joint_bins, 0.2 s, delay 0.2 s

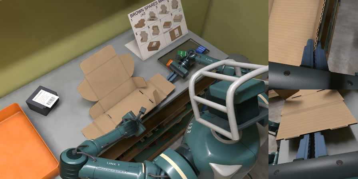R joints 48 52 -56 69 -48 76 -95, 499 -241 31, -1 89 -45, 100 2 1, 8. L joints 103 47 -127 130 41 -26 18, 395 59 61, 35 -60 -72, -92 -8 -38, 3. Torso joints 334. Base. Camera -92 493 1131, 48 -39 -79, -63 -78 1

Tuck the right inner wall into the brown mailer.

143 110 127 102 124 137 129 141 129 123 127 127 131 123 128 0 128 128 128 128
